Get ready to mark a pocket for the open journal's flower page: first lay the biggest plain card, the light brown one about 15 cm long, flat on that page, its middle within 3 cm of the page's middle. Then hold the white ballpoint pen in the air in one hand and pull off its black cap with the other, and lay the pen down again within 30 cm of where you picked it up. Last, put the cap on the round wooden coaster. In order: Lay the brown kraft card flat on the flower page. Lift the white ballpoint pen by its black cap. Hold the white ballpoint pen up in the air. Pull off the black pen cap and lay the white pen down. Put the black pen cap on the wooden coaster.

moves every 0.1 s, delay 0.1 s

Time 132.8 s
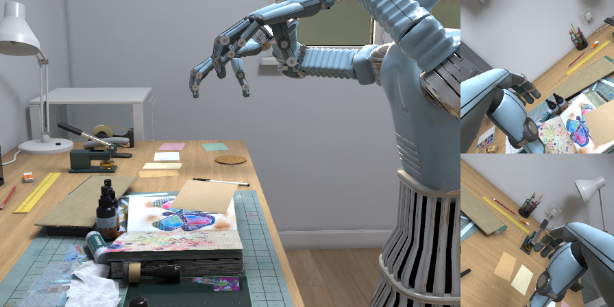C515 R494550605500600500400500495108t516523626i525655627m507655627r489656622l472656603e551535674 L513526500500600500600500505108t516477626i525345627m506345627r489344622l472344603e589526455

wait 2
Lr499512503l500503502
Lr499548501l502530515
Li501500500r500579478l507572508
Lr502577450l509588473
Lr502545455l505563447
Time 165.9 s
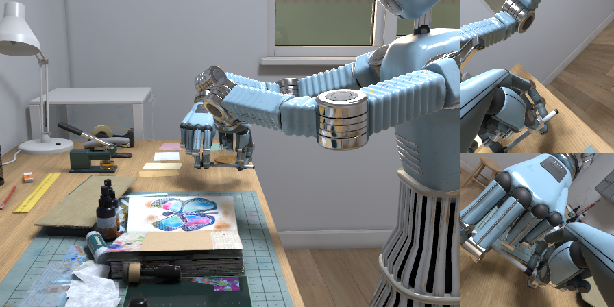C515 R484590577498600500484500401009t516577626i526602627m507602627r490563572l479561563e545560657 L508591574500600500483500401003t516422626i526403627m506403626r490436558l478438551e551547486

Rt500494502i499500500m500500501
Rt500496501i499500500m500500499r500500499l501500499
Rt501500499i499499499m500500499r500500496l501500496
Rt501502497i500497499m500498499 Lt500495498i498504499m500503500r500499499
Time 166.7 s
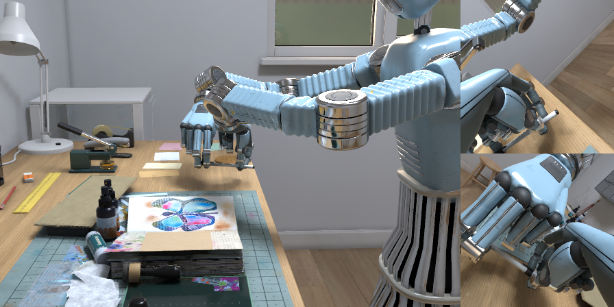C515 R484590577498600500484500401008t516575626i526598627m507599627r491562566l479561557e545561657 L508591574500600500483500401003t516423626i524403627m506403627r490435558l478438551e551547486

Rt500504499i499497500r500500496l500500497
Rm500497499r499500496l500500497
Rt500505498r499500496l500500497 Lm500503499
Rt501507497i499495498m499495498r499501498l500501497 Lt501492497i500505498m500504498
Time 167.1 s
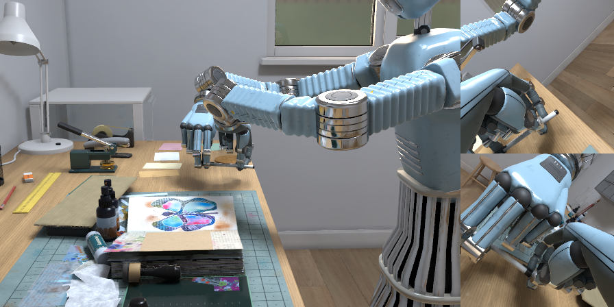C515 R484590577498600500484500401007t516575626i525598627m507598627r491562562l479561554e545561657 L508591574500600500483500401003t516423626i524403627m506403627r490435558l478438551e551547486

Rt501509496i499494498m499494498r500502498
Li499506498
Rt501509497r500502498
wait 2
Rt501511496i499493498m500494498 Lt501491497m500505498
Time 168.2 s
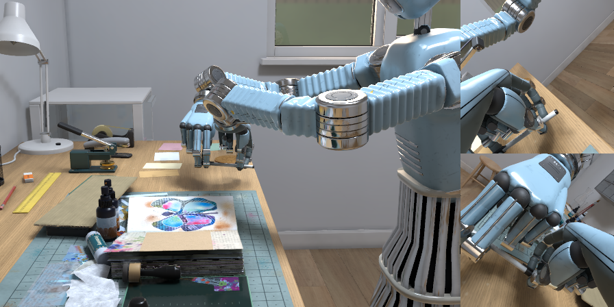C515 R483590576498600500484500401005t516576625i525597627m507597627r491564558l478562551e545560657 L507591574500600500484500401002t516422626i525404626m506403626r490435558l478438551e551547486

R494499501
R495499500
R497499500t501513495i499490497 Lt502487495
hold
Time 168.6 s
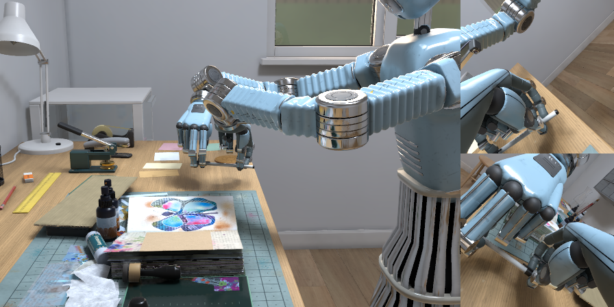C515 R481590577498600500484500401005t516576625i525597627m507597627r491564558l478562551e544560655 L508591574500600500483500401002t516422626i526404626m507404626r490435558l478438551e551547486

hold
hold
R494499501
R486499503
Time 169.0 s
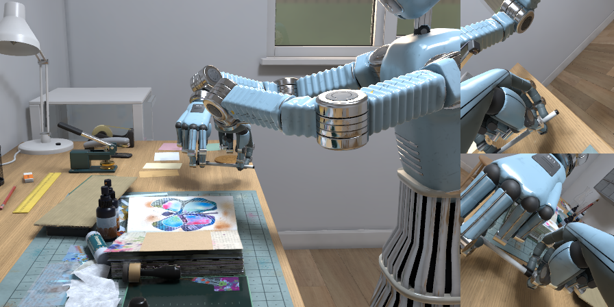C515 R481590577498600500484500401005t516575626i526596627m507597627r491564558l478562551e543559655 L508591574500600500483500401002t516422626i526404626m507404626r490435558l478438551e551547486

R478499505
R475499509
R484497524500502501500
R498496538500505501500
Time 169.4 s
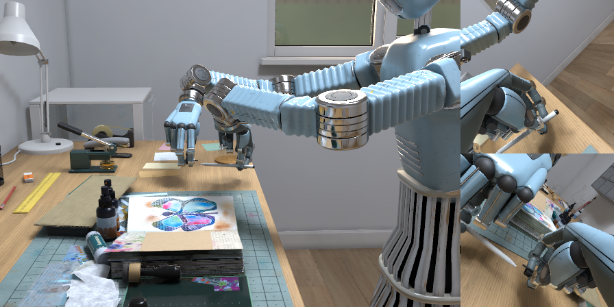C515 R472590579499600500484499401005t516575626i526596627m507597627r491564558l478562551e540557649 L508591574500600500483500401002t516422626i526404626m507403626r490435558l478438551e551547486

R513498545500510500500e524503544 L501502501
R524500544500513500500 L500505501500500499500
R530502543500515499500 L500508500
R530503543500515499500 L501511500500500499500
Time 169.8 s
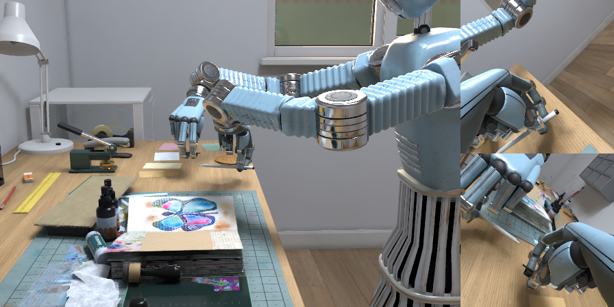C515 R476589597498600500471499404005t516575626i526596627m507597627r491564558l478562551e550558666 L507592574501600500483500401002t516422626i526404626m507403626r490435558l478438551e551547487

R529502543500515499500 L500512500499500499500
R529502542499515499500 L500511500499500499500
R529502542499515499500 L500511500500500498500
R529503541500514498500e547477532 L501512500
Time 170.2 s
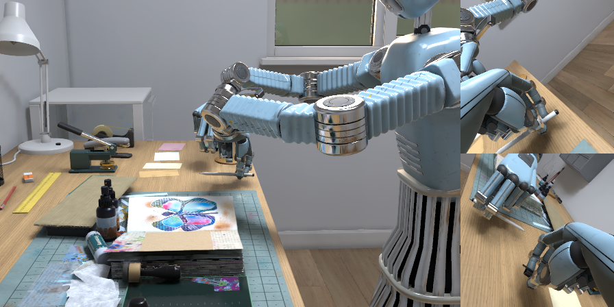C515 R489590616498600500449499414005t516575626i526596627m507597627r491564558l478562551e570557686 L507597574502600500483500401002t516422626i526404626m507403626r490435558l478438551e550550488

R526505537500512498500 L500509500
R521508532500509499500 L500506500499500500500
R514509522
R508509512500501499500
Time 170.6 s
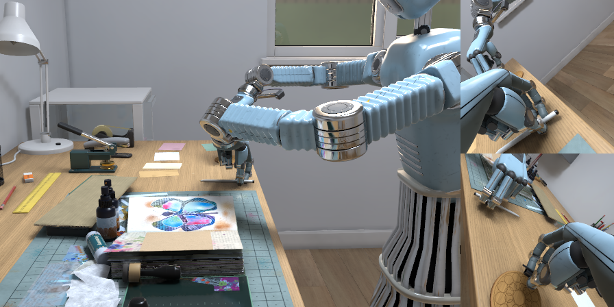C515 R500592633499600500434499425005t516575626i526596627m507597627r491564558l478562551e589547697 L508601574504600499483500401002t516422626i526404626m507403626r490435558l478438551e550552489

hold
R501501501
R500500500t503514495i497491497
hold
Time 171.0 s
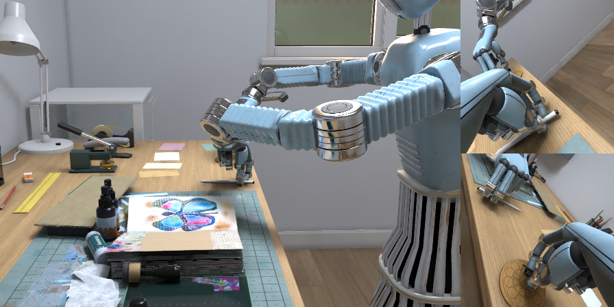C515 R502595636500600500433500426005t516575626i526596627m507597627r491564558l478562551e592547698 L508601574504600499483500401002t516422626i526404626m507403626r490435558l478438551e550552489

L500500500t502490497i498506498m499506498
R500501500 Lt501497499i499502499m500502499
R500502500 Lt500501500i500499500m500499500l500500501
R501503500 Lt500501499i501497500m500497500l500500501
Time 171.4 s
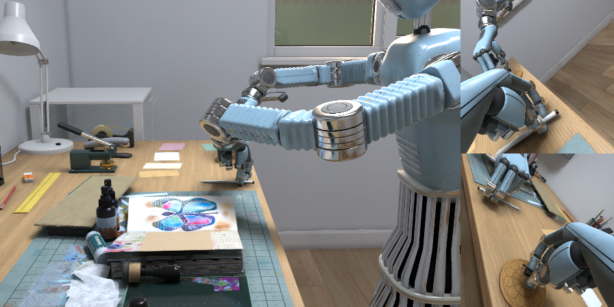C515 R502595636500600500433500426005t517575626i525596627m507597627r491564558l478562551e592547698 L508601574504600499483500401002t516422627i525404626m507403627r490435558l478438551e550552489

R501504500 Lt500502499i500496500m500495500l501500500
R500504500 Ll500500499
R500504500 L500499499t500503499i500498500m500498500
R501504500 L501496499t500505501i500498500m500498500r500500501l501500500
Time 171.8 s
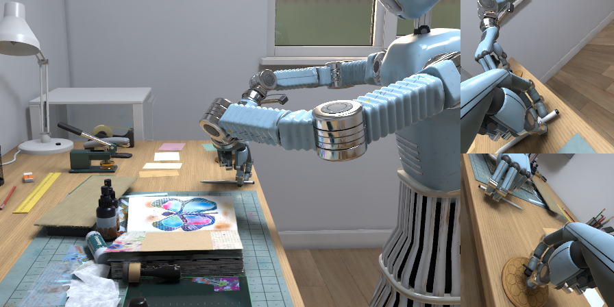C515 R502597636500600500433500426005t517575626i525596627m507597627r491564558l478562551e592548698 L508601574504600499483500401009t516424626i526400626m507399627r490435557l478438551e550552489

R501504501 L501492500t500503500i500493500m500494500r500500502l501500503
R501504501 L500487500t500503503i500494501r500502509l502502507
R500504500 L500485500t500500502r500501506l500501504
R500504500 L501487500500500499500t500500501r501501509l501501506
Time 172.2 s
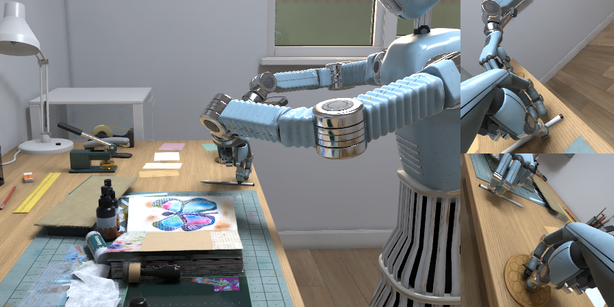C515 R503599636500600500433500426005t517575626i525596627m507597627r491564558l478562551e592549698 L507598574504600499483500401018t516428626i526394627m507394627r490436560l478438554e550551488

L501490500t500500499i500499500r500500506l501500506
R501501500 Lt500501500r500500506
L500498500l501500502
Ll501500501
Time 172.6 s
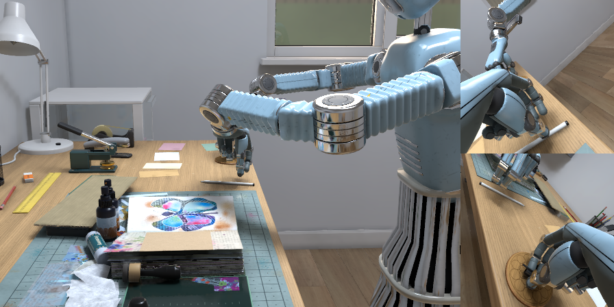C515 R503600636500600500433500426005t517576626i525596627m507597627r491564558l478562551e592550698 L508594574505600499483500401021t516430628i526392627m507392627r491437571l479439562e550549488

hold
Rt501510496i499493497m500494497
Rt500503499i500497499m500498499 L500497497
Rt500499500i500501500m500501500 L500493493
Rt500497500i500503500m500503500 L501488488e504490491
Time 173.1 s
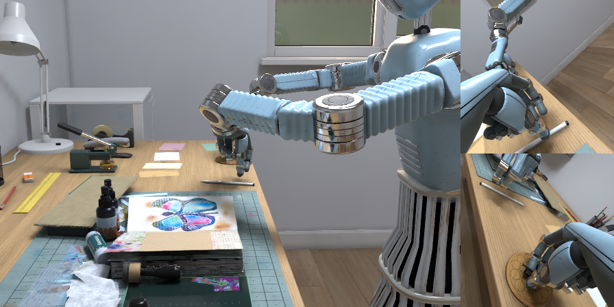C515 R503600636500600500433500426006t516575626i525597627m507597626r491564558l478562551e592550698 L508593573505600499483500401021t516430628i526392627m507392627r491437571l479439563e550548487

Rt500496502i500505500m500505500 L502485484
Rt500490500i501514500m500515500r500501504l501498504 L502483484
Rt501493499i500513501m500513501r500499505l501499504 L501483484
R500497501t502498496i500509500m500508500r500499510l501499508 L501484484500500500500
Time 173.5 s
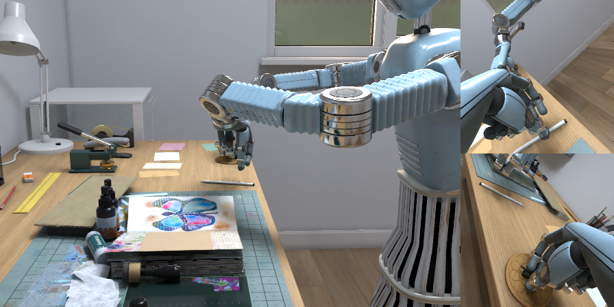C515 R503600636500600500433500426016t516571628i526603627m507603627r491564559l478562552e592550698 L508587567505600499483500401021t516430628i526392627m507392627r491437571l479439563e552545484

R500491500t501501497i500502500m500501500r499500506 L501484484
R501484500t500502500r499501505l501501504 L501483483
R500479501t499499502r500500503l501500502 L501483484
R500473505t498496501r500500503l501500502 L501484484
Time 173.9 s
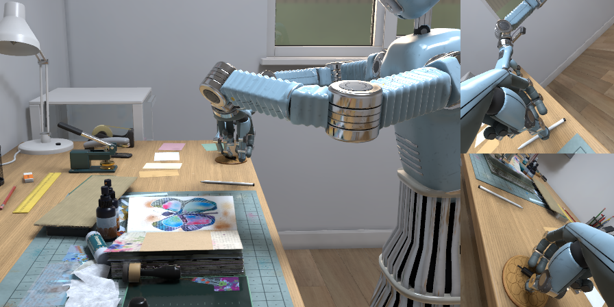C515 R503596636500600500433500426027t517568626i526611627m507611627r490564567l479561560e593548698 L508580560504600499483500401021t516430628i526392627m507392627r491437571l479439563e554542480

R500466510t499500498 L501484484
R500463513r500500502l501500502 L501484484
R499463513 L501484484e505489494
R499470511 L501487487e504489495
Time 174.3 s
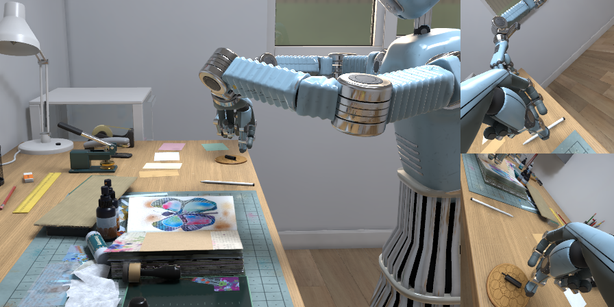C515 R503582640500600500433500426029t516566627i526611627m507611627r490564570l479561562e594540699 L509573553504600499483500401021t516430628i526392627m507392627r491437571l479439563e557538476

R500478508 L501491491
R500489504 L501496496
hold
hold
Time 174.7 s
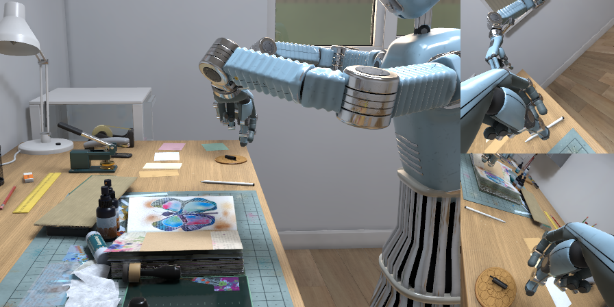C515 R502573644500600500433500426028t516567626i526611627m507611627r491564571l479561563e594536700 L509569549504600499483500401021t516430628i526392627m507392627r491437571l479439563e558535475

hold
hold
hold
hold
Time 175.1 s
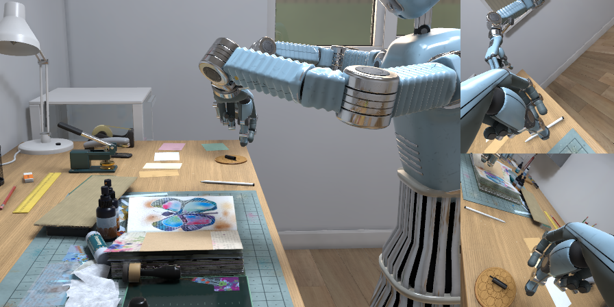C515 R502573644500600500433500426028t516567626i526611627m507611627r491564571l479561563e594536700 L509569549505600499483500401021t516430628i526392627m507392627r491437571l479439563e558535475

hold
hold
hold
hold
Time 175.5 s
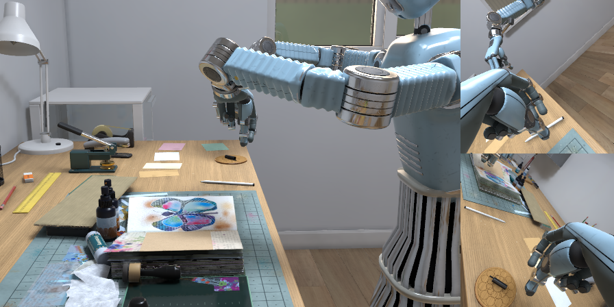C515 R502573644500600500433500426028t516567626i526611627m507611627r491564571l479561563e594536700 L509569549505600499483500401021t516430628i526392627m507392627r491437571l479439563e558535475

done
